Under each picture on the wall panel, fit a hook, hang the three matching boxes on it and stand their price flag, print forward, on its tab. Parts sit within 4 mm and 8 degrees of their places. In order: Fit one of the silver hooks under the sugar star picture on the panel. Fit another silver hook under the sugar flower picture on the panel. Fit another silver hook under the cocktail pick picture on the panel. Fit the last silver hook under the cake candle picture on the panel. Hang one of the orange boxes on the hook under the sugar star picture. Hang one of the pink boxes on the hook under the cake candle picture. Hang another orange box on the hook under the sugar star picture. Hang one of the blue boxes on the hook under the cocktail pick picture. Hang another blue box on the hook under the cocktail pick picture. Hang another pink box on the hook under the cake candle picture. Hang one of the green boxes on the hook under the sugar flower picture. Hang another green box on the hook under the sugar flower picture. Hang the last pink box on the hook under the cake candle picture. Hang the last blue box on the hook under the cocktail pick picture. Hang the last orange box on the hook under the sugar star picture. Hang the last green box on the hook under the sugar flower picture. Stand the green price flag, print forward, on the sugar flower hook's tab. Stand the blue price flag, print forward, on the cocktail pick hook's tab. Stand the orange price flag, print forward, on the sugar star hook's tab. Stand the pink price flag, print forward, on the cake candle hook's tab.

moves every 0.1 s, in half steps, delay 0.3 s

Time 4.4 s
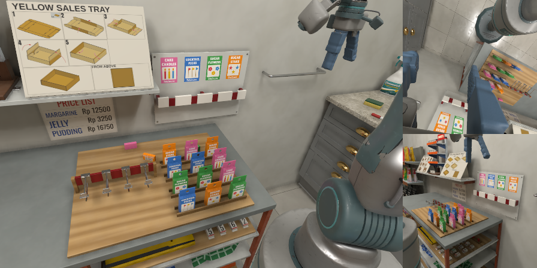C535 R604549425500600499413500450090e588486332

R472514490501500502460
R441528484503502501460
R419538480504502502460
R409542479505502504460
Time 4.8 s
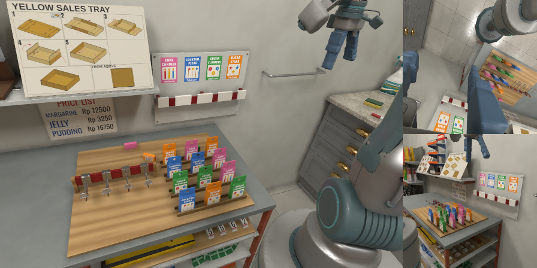C535 R603549425500600499413500450090e588486332

R406546479505502504481
R405546477505502504500
R405548477505502504500
R403548478505502504500
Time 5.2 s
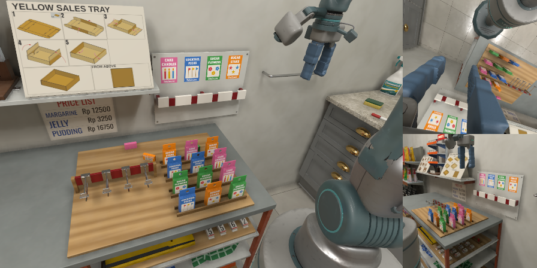C535 R585558422499600502412500452050e586485326

R403546478505502504500
R403546478505502504500
R405546477506502506500
R403546478504502507500
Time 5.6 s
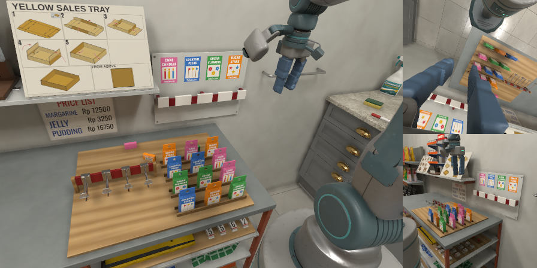C535 R565569418498600505412501453034e585485323

R405546480503502505500
R405548480503502505500
R405548480506502506500
R405546477505502504500
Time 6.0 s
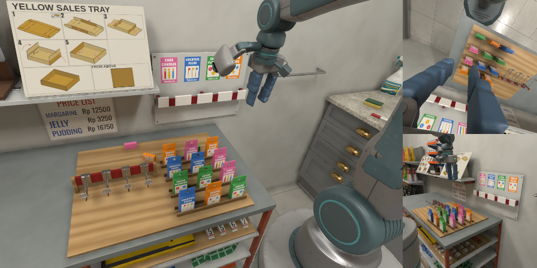C535 R546578414496600509411501455034e584485324

R405546477505502504500
R405546480503502505500
R405548480503502505500
R403548481506502506500
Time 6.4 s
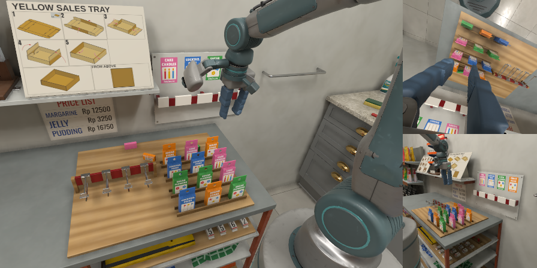C535 R523590409495599512410501456034e579486330

R405546480506502506500
R405546480503502505500
R406546481503502505500
R406548481505502504500
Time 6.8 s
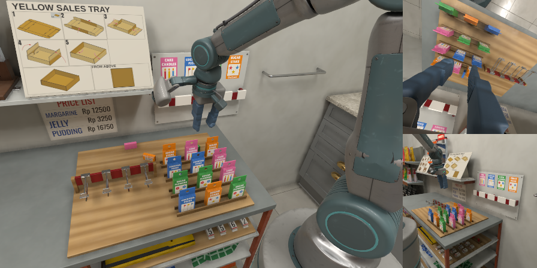C535 R505600406494599516409501458034e568488337

R405546480505502504500
R405546480505502504500
R406546481505502504500
R406546481505502504500
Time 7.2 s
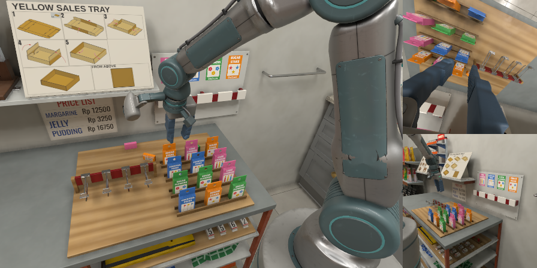C535 R482611401492598519408501460034e554493343

R407546480506502506500
R407548480
R406546481503502505500
R407546483505502504500
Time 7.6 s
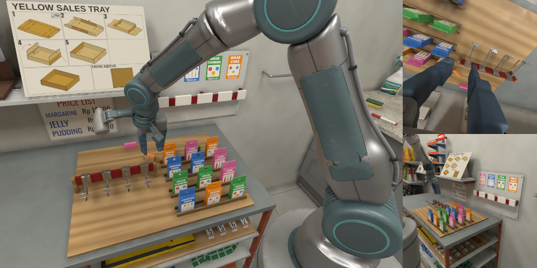C535 R461622397492597523408501461034e537502346

R406546481505502504500
R407546480505502504500
R408546482505502504500
R408546482506502506500
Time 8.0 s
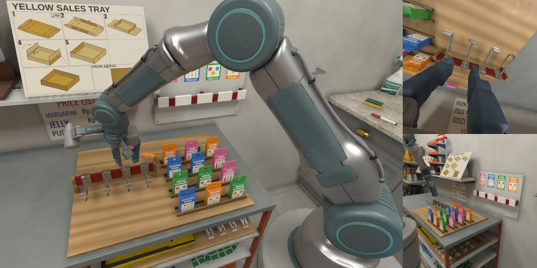C535 R443631393490596526407501463034e521513347

R411544482
R421538486505500504500
R443526490
R467516493502502503500
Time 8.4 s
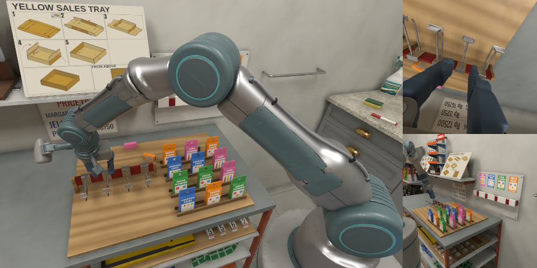C535 R420643389489595530406501465034e506529345

R486504497
hold
hold
hold
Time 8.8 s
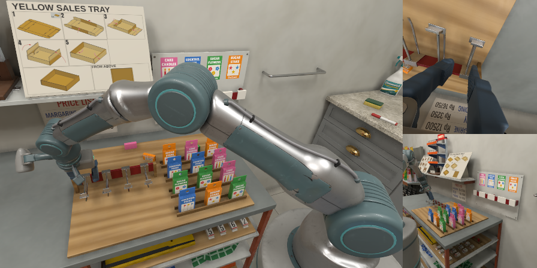C535 R409649387489594532406500466034e498542344

hold
hold
hold
R504494499
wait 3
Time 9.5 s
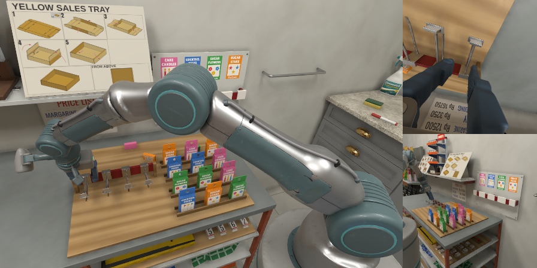C535 R408649387488594532406500466034e497543344

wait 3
R503520501
R502544503
R502558503502498499500
R502556503
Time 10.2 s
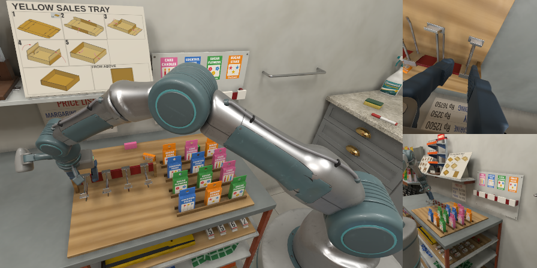C535 R409649387488594532406500466034e498542344

R504546502
R506530506
R507514503
R506508501
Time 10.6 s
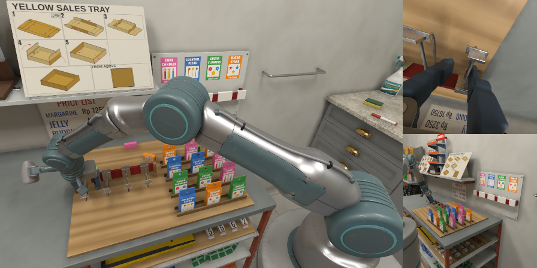C535 R409662388489594532406501465034e495549345

hold
hold
R503496501501500502466
hold
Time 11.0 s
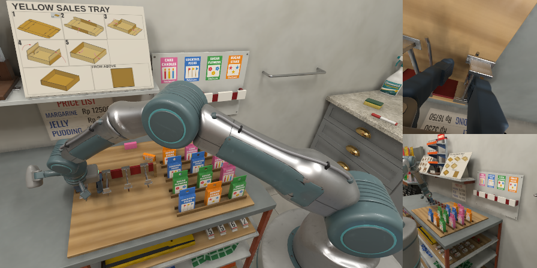C535 R409666388488594532406501465034e494552345

R503496498
hold
hold
hold
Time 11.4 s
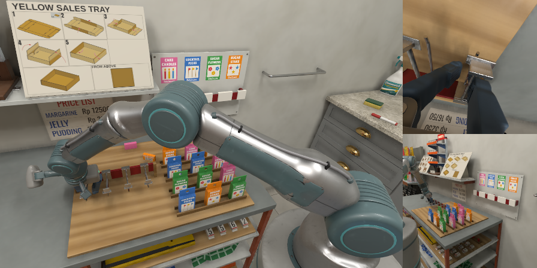C535 R409666389488594533406500465018e494552345

R503492498
R503466498
R507436500
R521418510
R540418524
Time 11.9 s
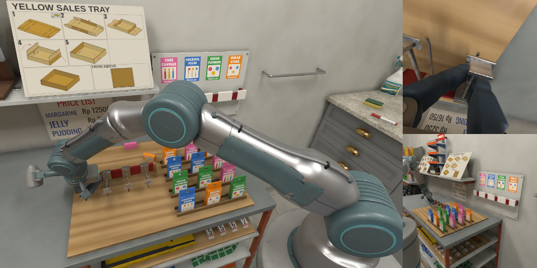C535 R409665389488594532406500465003e494552345

R562434543499500498500
R581454556
R590472562
R591480564
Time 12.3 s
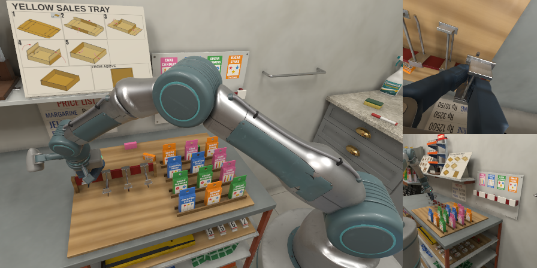C535 R415649392487594533407500464003e499540346

R591482564
R592482566
R592484566
R592484566499502498500
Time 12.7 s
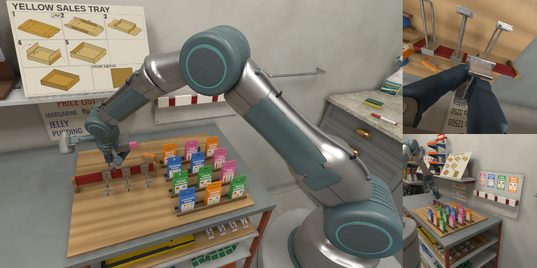C535 R434644405488594532407500464003e510527352

R593484563
R593484563
R592484566
R592484566
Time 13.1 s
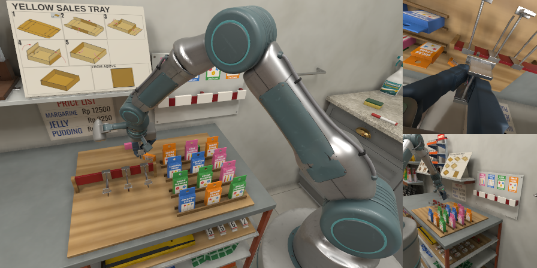C535 R453641420488594532406500465003e521519359

R592482566
R591482567
R589482568
R589484568501500497500
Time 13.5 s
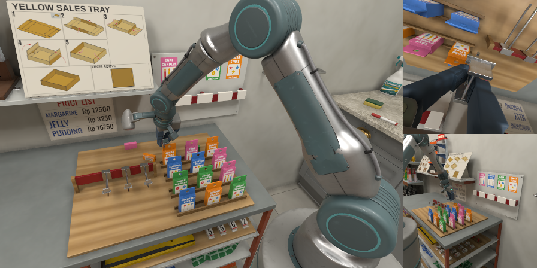C535 R473638434488594531406500465003e532513365

R588482571
R585482573
R583482574502502499500
R583484574
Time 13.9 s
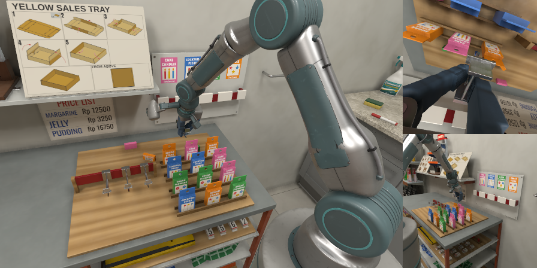C535 R492635449489594531407501465003e543510371

R582482575
R582482575
R580480576
R580482576
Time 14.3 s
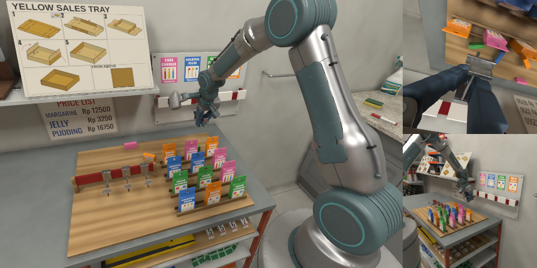C535 R508632463489594531406501465003e552510378

R580482576
R578482577
R577482576501500497500
R579480575
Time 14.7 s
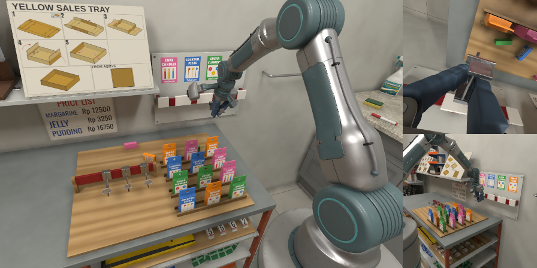C535 R528628482489594531406501465003e561513386

R579480575
R577482576
R571484573
R560486568
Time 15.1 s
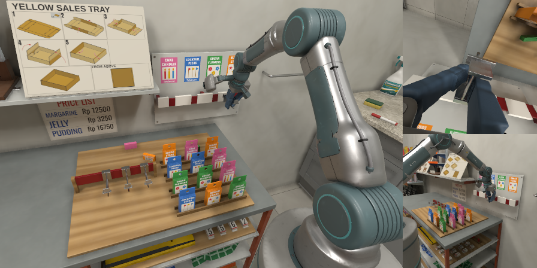C535 R543625497490595531406501465003e568519394

R531492554502502499500
R505496535
R493498514
R496496501502500499500
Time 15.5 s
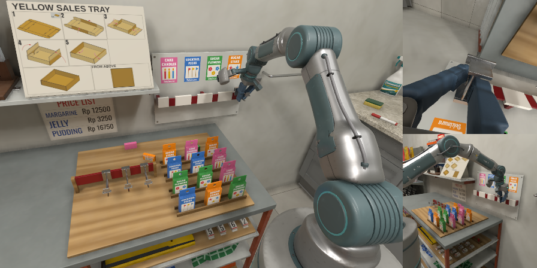C535 R559622515490595531406501465003e576529403

hold
hold
hold
hold
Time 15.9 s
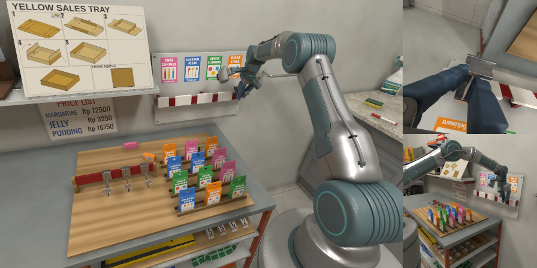C535 R559623518491595531406502466003e575534406

hold
hold
R497496495
hold
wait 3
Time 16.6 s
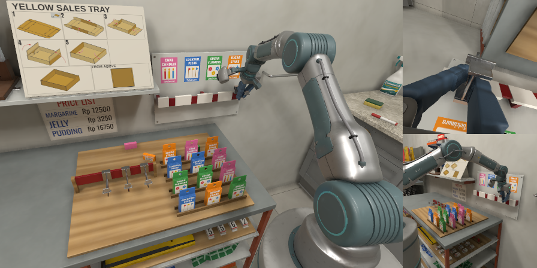C535 R558623518491595531406502466003e575534406

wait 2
R497502499
R496508501500498500500
R495510503
R497506502
R498500501
R498498501
